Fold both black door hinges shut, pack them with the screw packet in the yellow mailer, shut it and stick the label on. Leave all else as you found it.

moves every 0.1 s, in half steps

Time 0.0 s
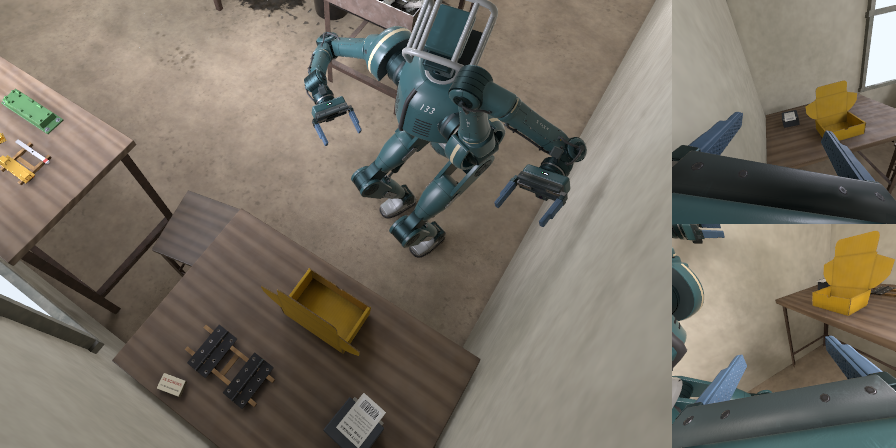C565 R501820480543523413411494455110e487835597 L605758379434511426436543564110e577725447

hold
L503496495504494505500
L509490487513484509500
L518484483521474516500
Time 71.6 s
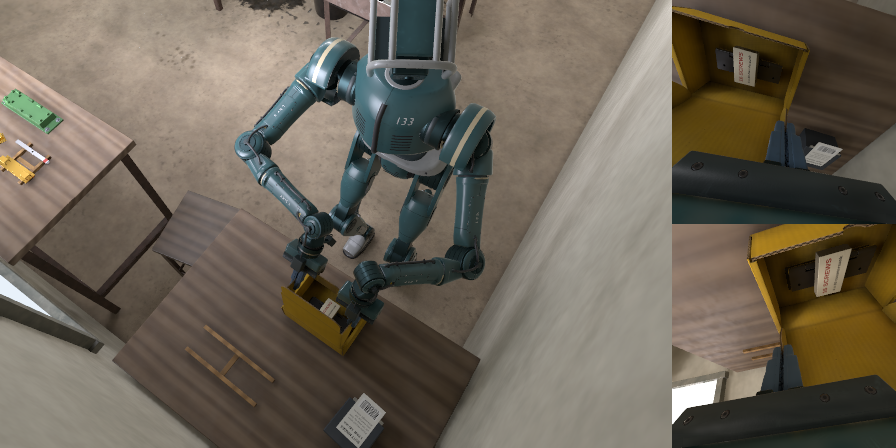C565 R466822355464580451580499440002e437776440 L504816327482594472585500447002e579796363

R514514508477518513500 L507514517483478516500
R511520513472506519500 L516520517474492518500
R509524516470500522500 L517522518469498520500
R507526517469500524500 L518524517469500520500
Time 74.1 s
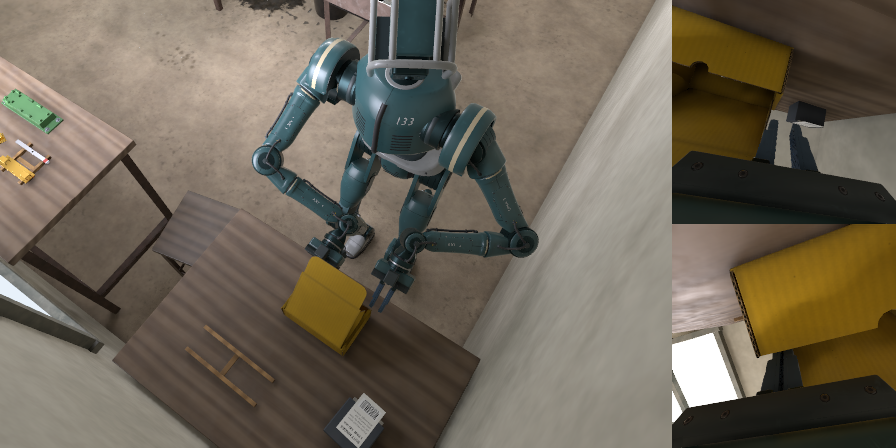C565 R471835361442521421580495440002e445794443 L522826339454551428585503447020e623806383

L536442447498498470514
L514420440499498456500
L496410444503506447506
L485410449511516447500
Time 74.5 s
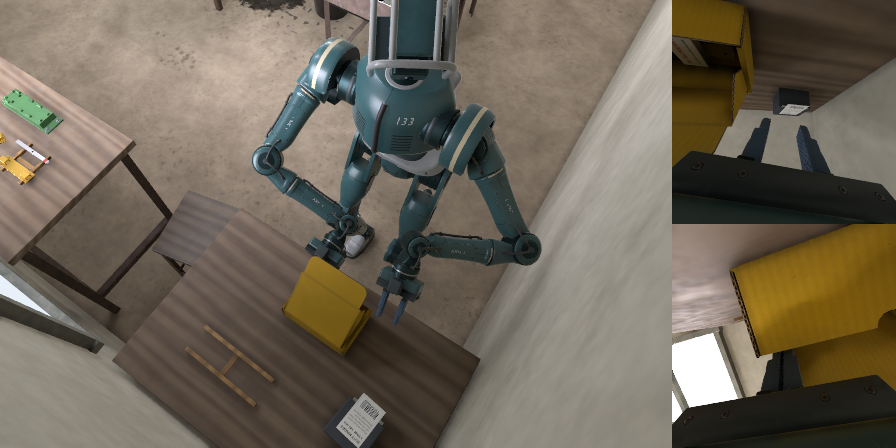C565 R471835361442521421580495440002e445794443 L527811327470562428582478447040e616797371

L477416458514528453505
L471422469517538459500
L465432477518546467506
L457440486516550475500
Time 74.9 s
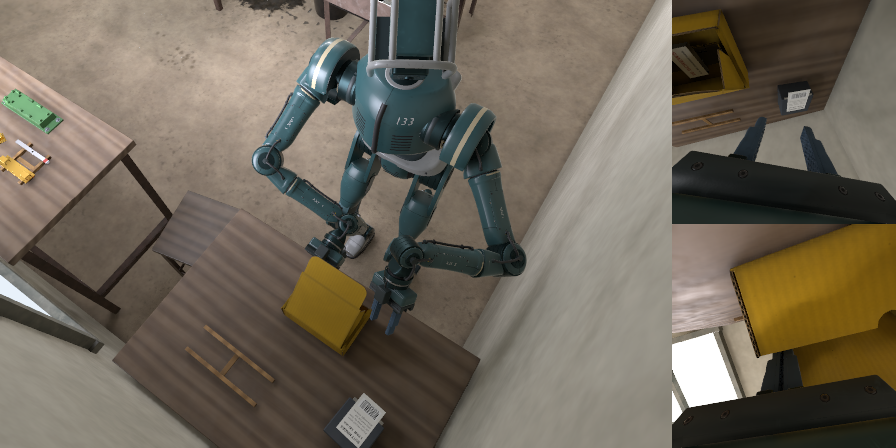C565 R471835361442521421580495440002e445794443 L521794320475578443555463425051e601786359

L449452497513552480506
L441460509512554482500
L434474521511556483508
L432488534509556484500
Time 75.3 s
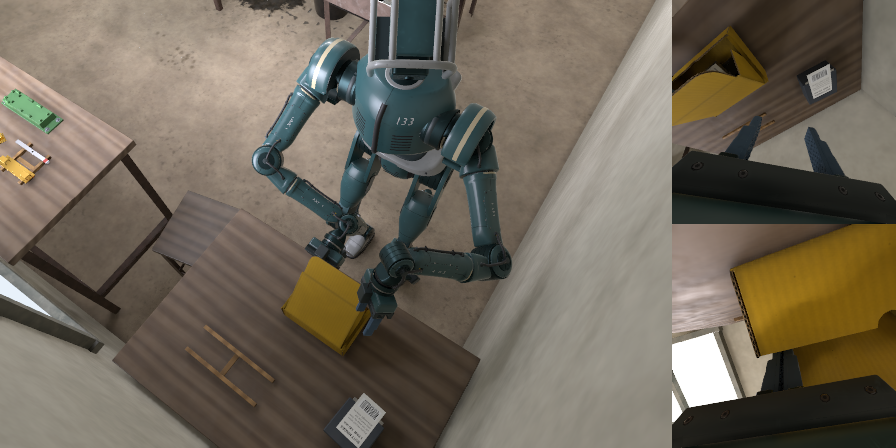C565 R471835361442521421580495440002e445794443 L509785321468587463516466407065e589778355

L431504544508556486500
L432518554507558488500
L434530562507558488500
L439542571504556488500
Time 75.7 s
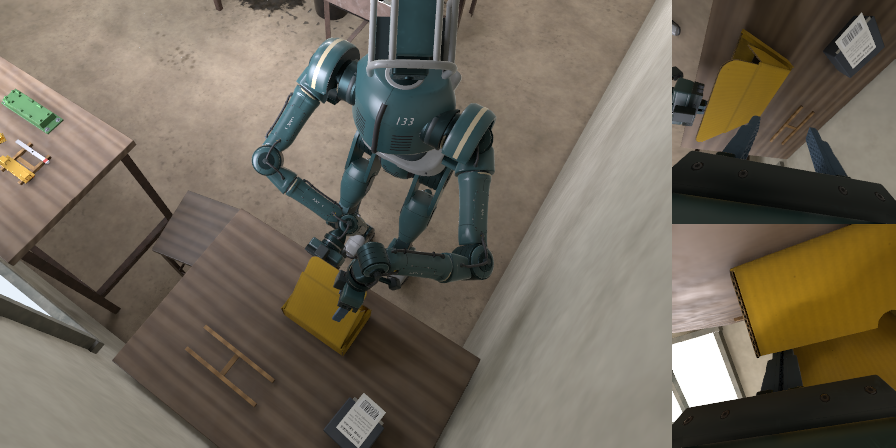C565 R471835361442521421580495440002e445794443 L494788333466592482473472408065e577777355

L451548569503550490500
L472548560502540492500
L494544549503526495500
L510542540
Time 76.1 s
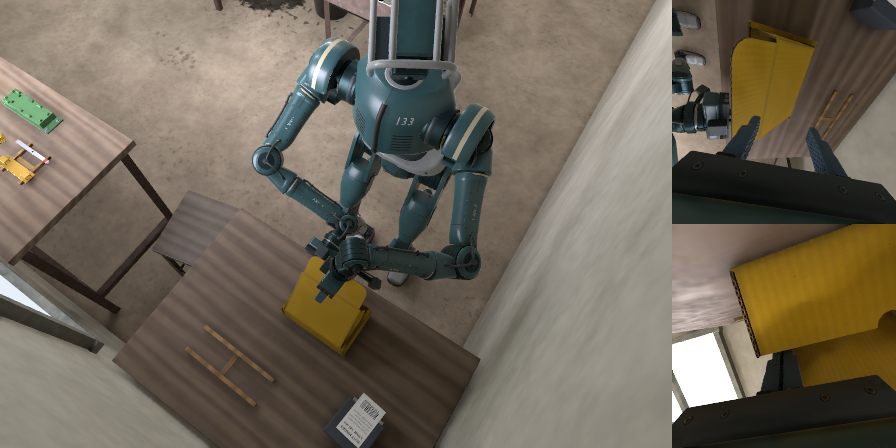C565 R471835361442521421580495440002e445794443 L488798346468595493445476420065e572781356

L518540530503502499500
L518540526504500497500
L514544521507500495500
L510550515507500495500
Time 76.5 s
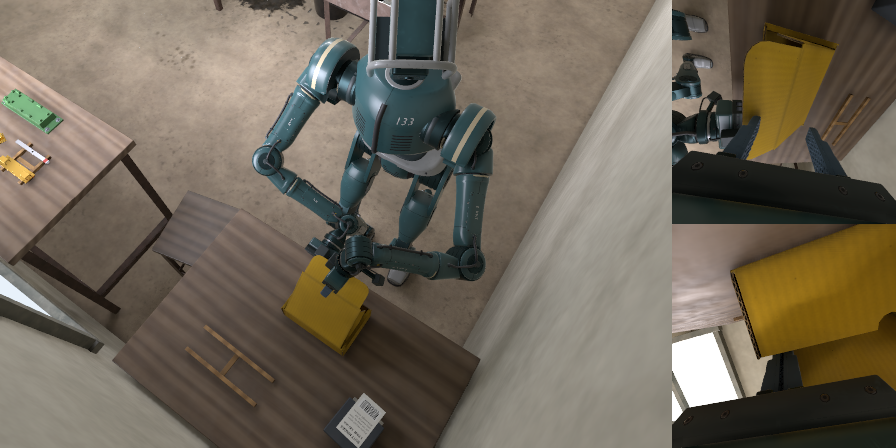C565 R471835361442520421580495440002e445794443 L491806351470595496444479420064e576786358

L505554507507500495500
L500554500507500495500
L492550489507500495500
L487546482507500495500
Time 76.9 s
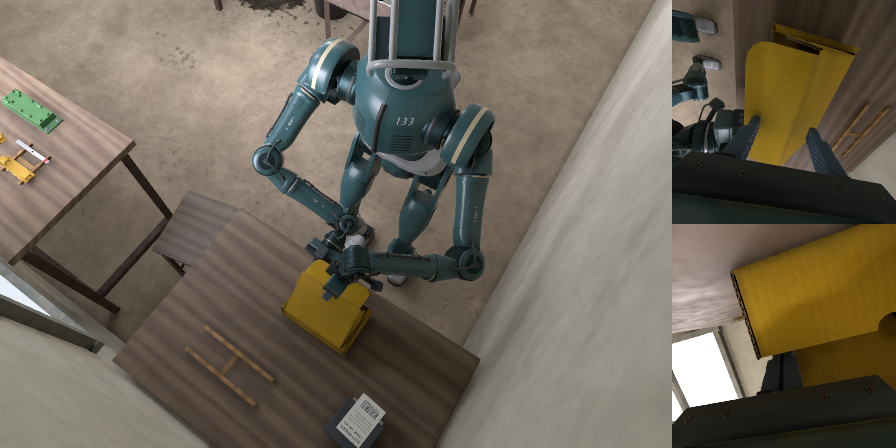C565 R471835361442521421580495440002e445794443 L491816351473596501443485419065e576790359

L482542474507500495496
L481536472506500494500
L484526475
L491512486501498498500
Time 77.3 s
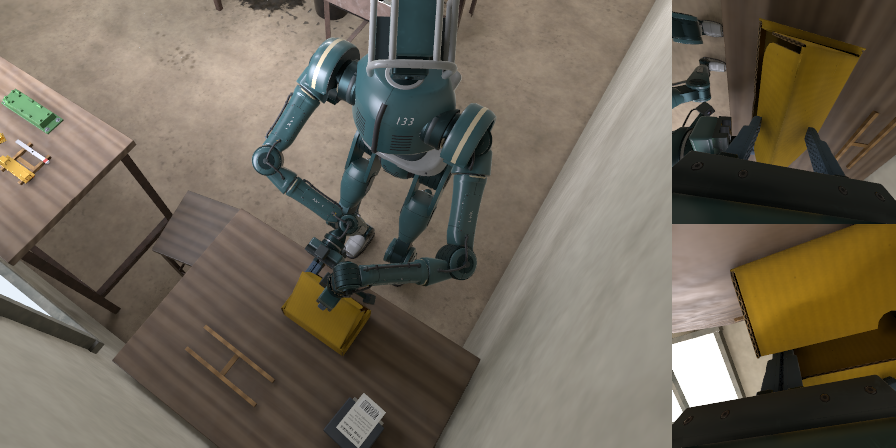C565 R471835361442521421580495440002e445794443 L488823347477597506442492419062e572790360

hold
hold
hold
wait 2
R498500504500498500511
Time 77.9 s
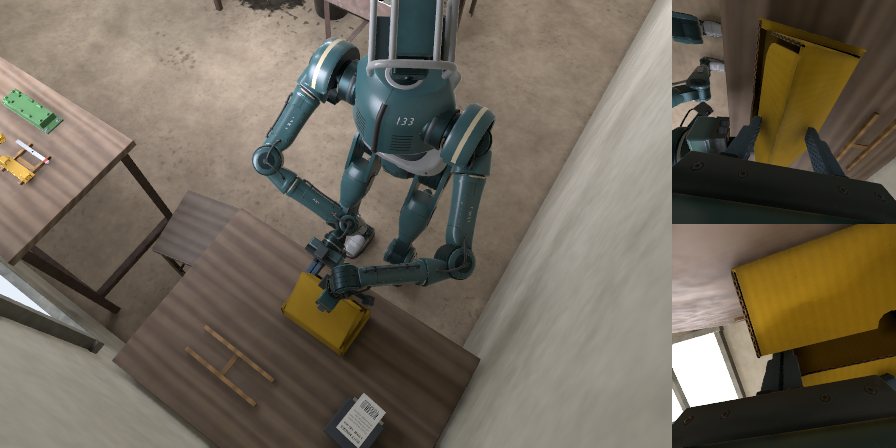C565 R471835361442521422580496440002e445794442 L488823346477597507443492418061e571790360

R498500508502498501500
R512496525
R526490541e494500506
R526486557e490500510
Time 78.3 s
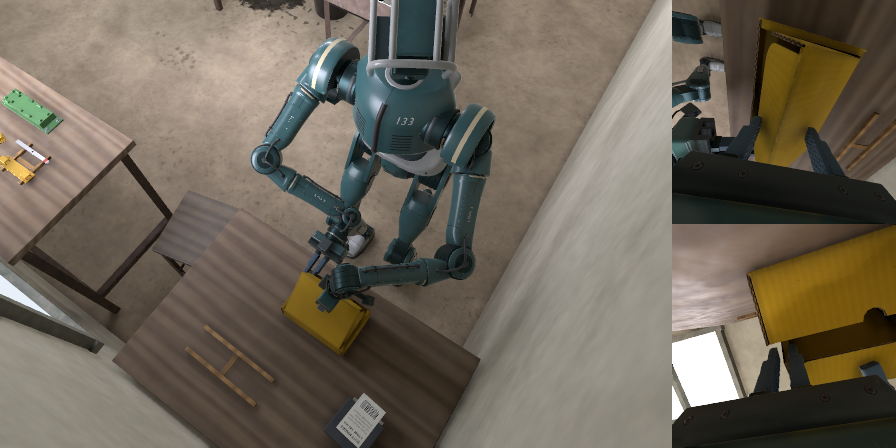C565 R474834368443522421580496440013e444794444 L488823346477597507443492418061e571790360

R517486566500500500500e484502517 L499504497496500503495
R502490567e476502523 L502514501490500506500
R487492557e472498526 L504524505483498511500
R487494532 L509532509481498515500
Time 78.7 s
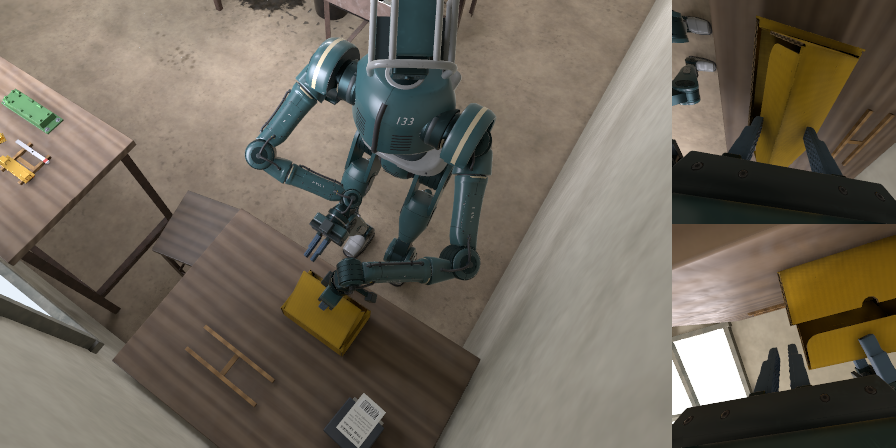C565 R474831381443522421580496441013e439794448 L488826347471596498444481419057e575792361

R494498511 L508534511482500513503
L509536512496500503500
L509532512514500491500
L508530511522500485500
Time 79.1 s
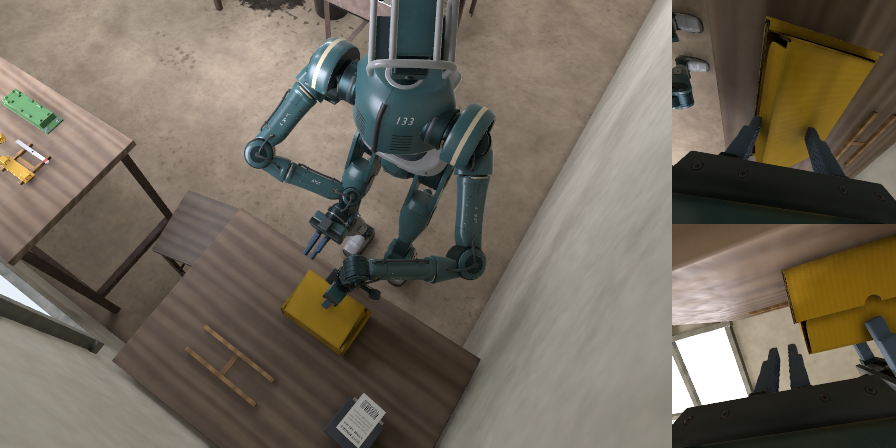C565 R473831381443522421580496441013e438794449 L490832350471596498444481420061e580796362

L507524508521500486512
L507518508511500492500
L509512512500500500518e512500499
L510512515495500502500
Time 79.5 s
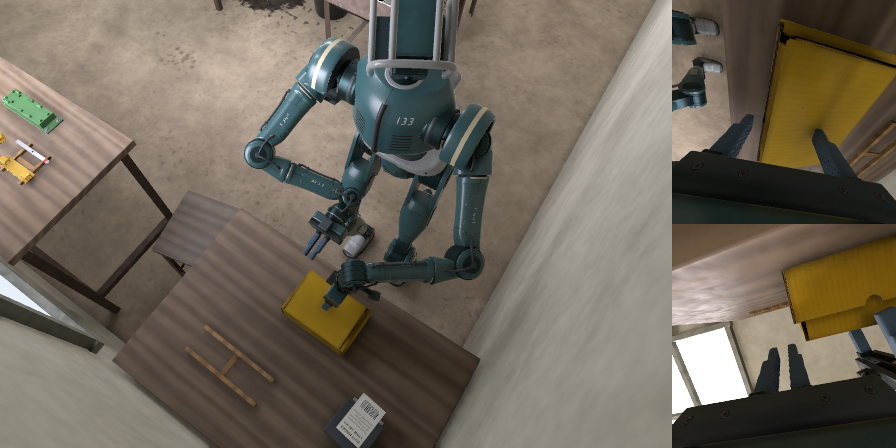C565 R473831381442522421580496440013e438794449 L492835352474597503443487419087e579796363

L509512512494500503500
L509516509496500503500
L507522508496500503500
L504526505
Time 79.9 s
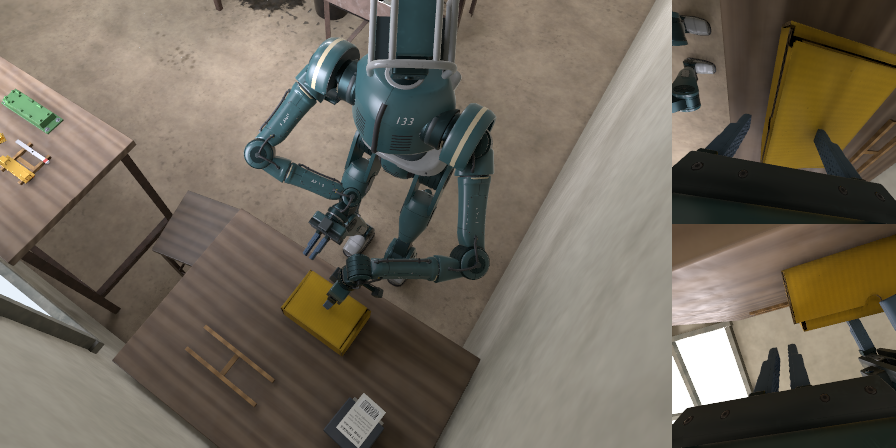C565 R473831381443522421580496440013e438794449 L493838354471596498443482420088e583798363

L503526504497498501500
L502518501
hold
hold
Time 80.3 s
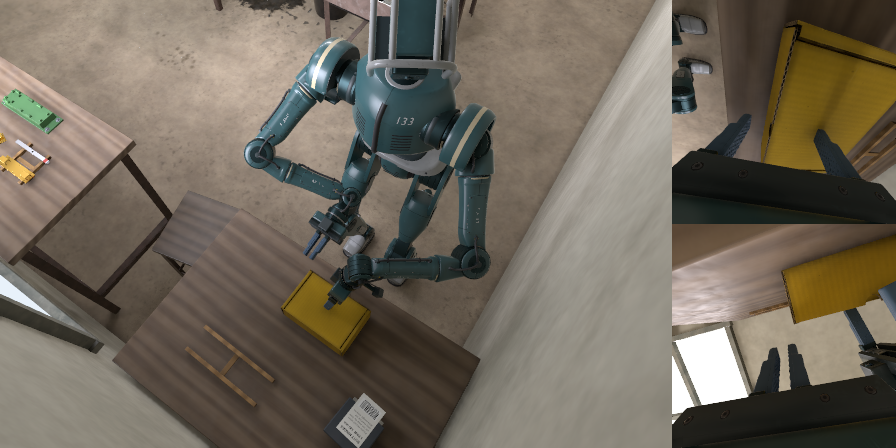C565 R473831381443522421580496440013e438794449 L493840354470595497444480420088e584799364

L499480497
L498456492501500498492
L497446485
L504452480499500502481
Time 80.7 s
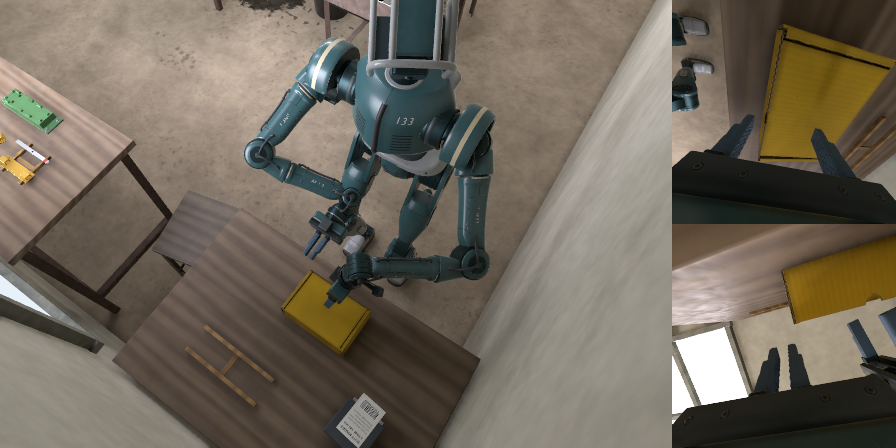C565 R473831381443522421580496440013e438794449 L493832352471596497444481420075e582796362

L519460460498500504500
L532464440495502504488
L544470419489500508500
L547478409484500509491
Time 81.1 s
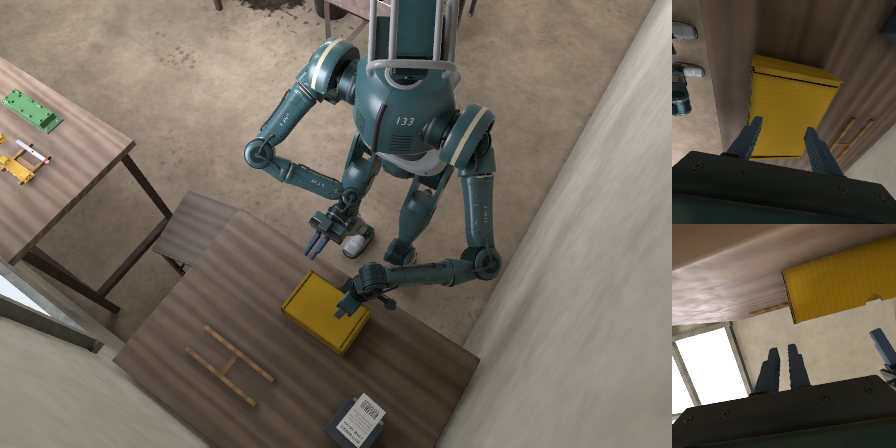C565 R473831381443522421580496441013e438794449 L500825338467594492445473421055e588792360

L547486405477498513500
L544494406472498514494
L542500409467498514500
L539502414465498515494
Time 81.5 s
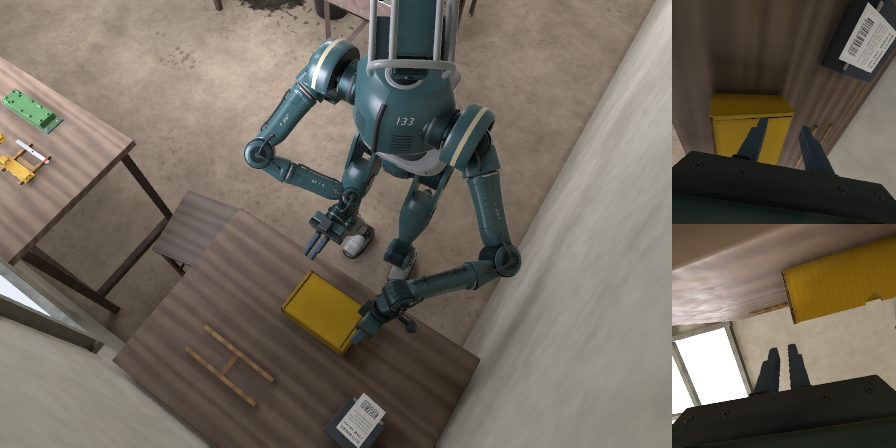C565 R473831381443522421580496441013e438794449 L509824318458586473449452428040e600790361

L538506418465498515500
L534510421466498516496
L533514422466496516500
L532516424465496515500
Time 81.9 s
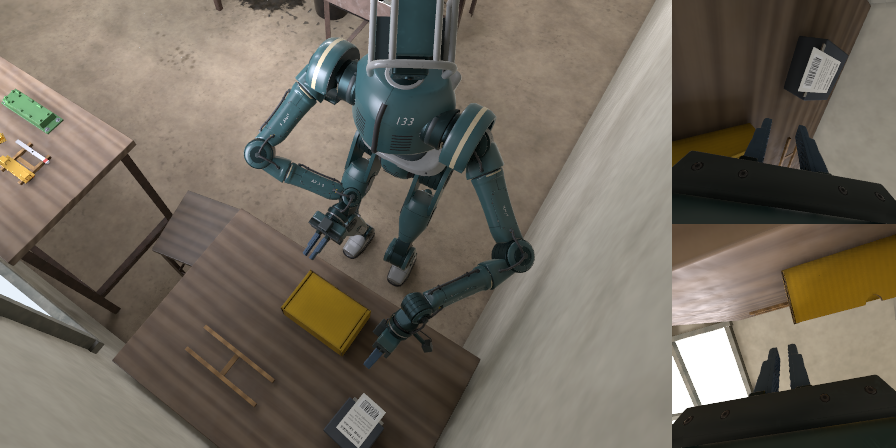C565 R473831381443522421580496441013e438794449 L517826302449571452457431442035e610791364

L532520424465498515500
L531522426466498516500
L528522436472498514500
L519520451476498510500
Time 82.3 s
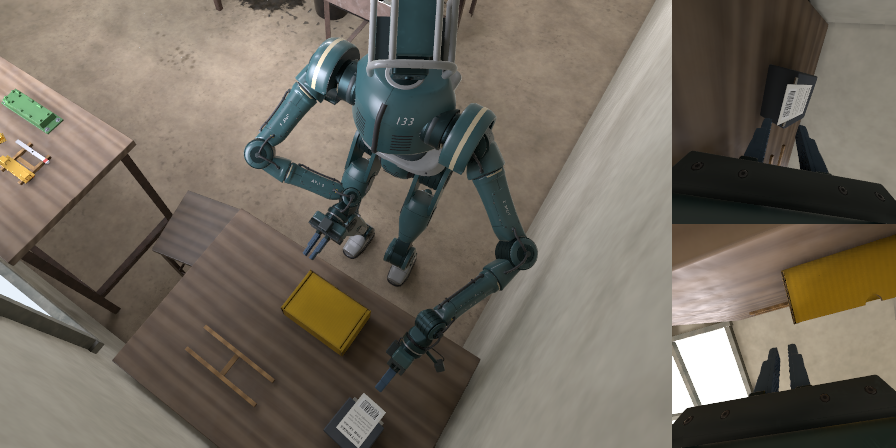C565 R473831381443522421580496440013e438794449 L523830287443553437466415459035e613794368

L510512473
L504504493496498503500
L500498500
hold
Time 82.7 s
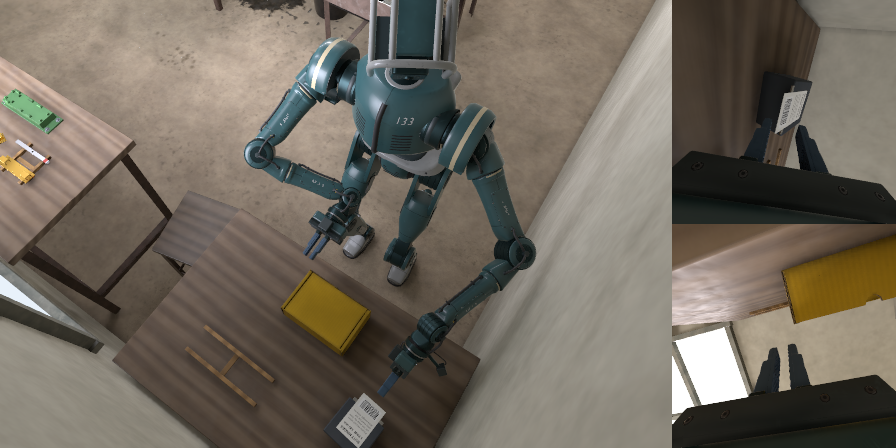C565 R473831381443522421580496440013e438794449 L523831285443550435467413462035e613796369

hold
hold
L491510488
L482520479
L476524473
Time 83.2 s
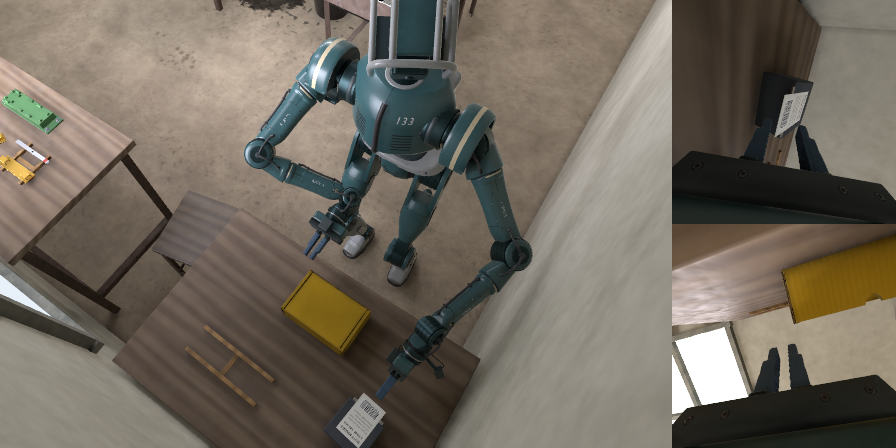C565 R473831381442522421580496440013e438794449 L522833283443550435467413462035e610797368

L476524473
L478522474
L480518478500502500486
L486506483
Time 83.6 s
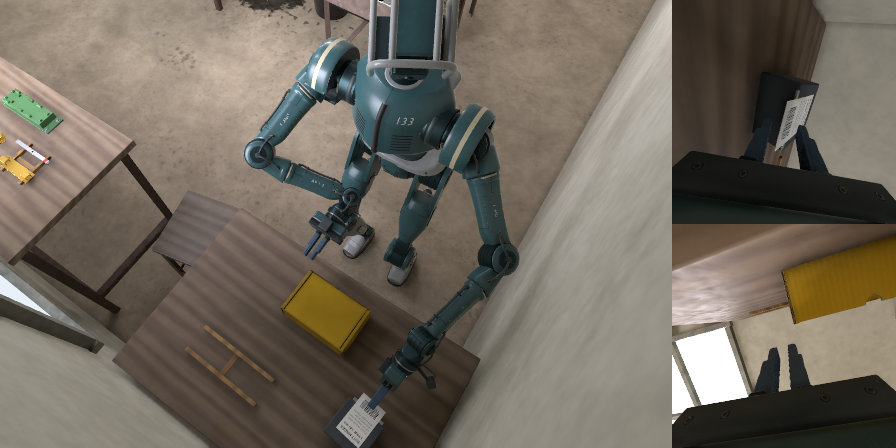C565 R473831381442522421580496440013e438794449 L517838277443550435467413462032e601797365

L494492490500500500476
L496486495
L495484493500500500486
L495492493
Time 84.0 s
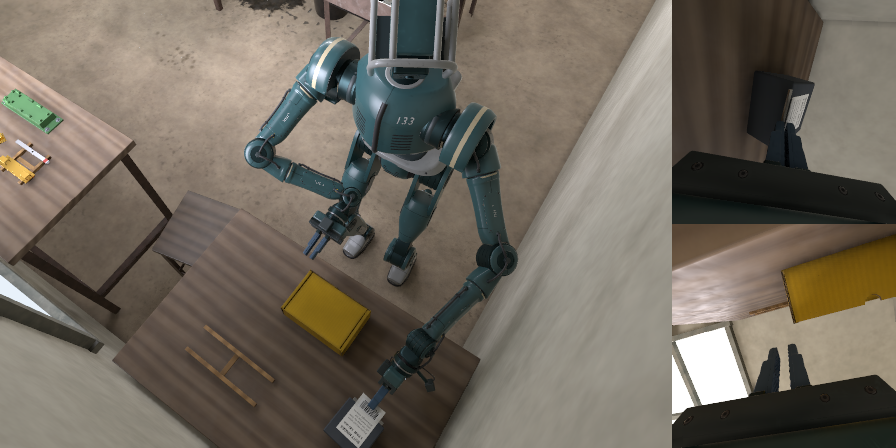C565 R474831381443522421580496441013e438794449 L516835276442550435467413463000e600796364

hold
hold
hold
L498480499
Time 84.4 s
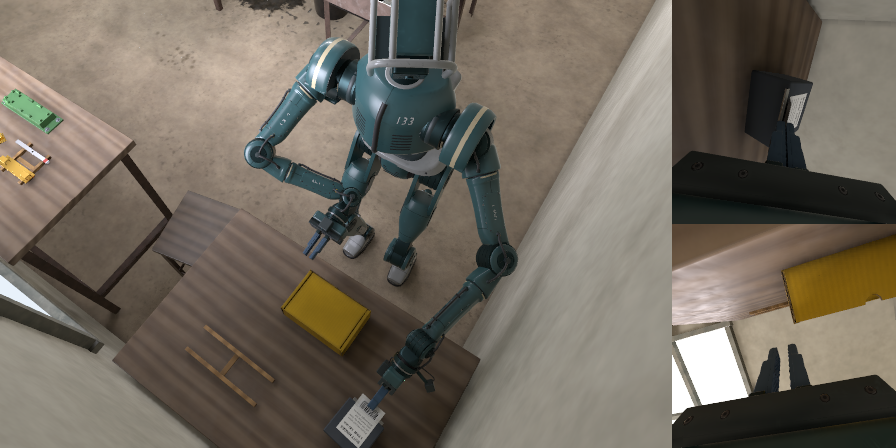C565 R473831381442522421580496440013e438794449 L516835276442550435467414462000e600796364

L500452500
L503430504
L505430507
L503432506
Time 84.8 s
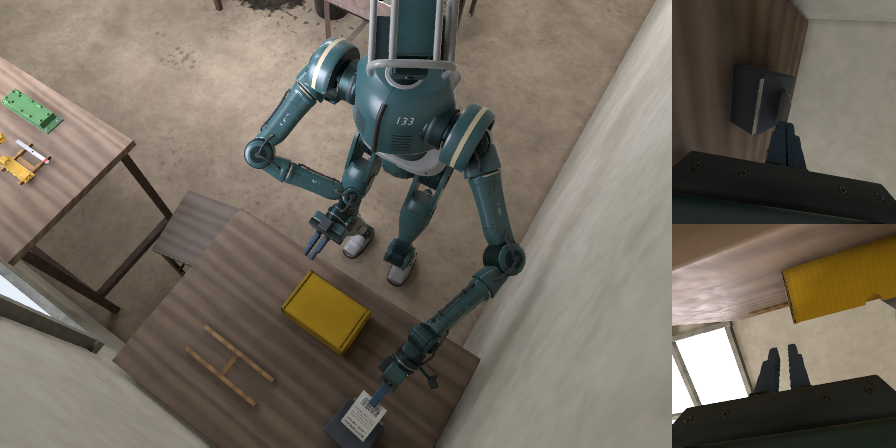C565 R473831381443522421580496440013e438794449 L516821277443550435467414462000e604792363

L501436512
L489452542
L473468574503500499500
L464482596504498500500
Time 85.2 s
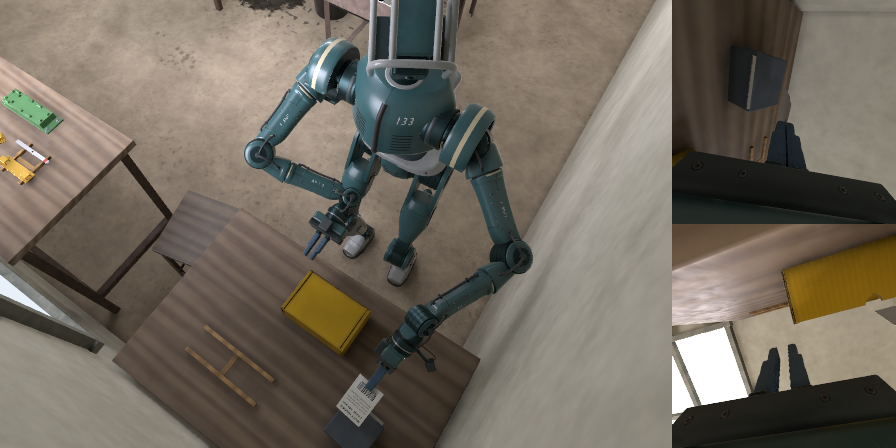C565 R473831381443522421580496440013e438794449 L513812288443551436467414461000e608790363

L463486603504496500500
L462492604502496501500
L460494603500494500500
L458500602498492499500
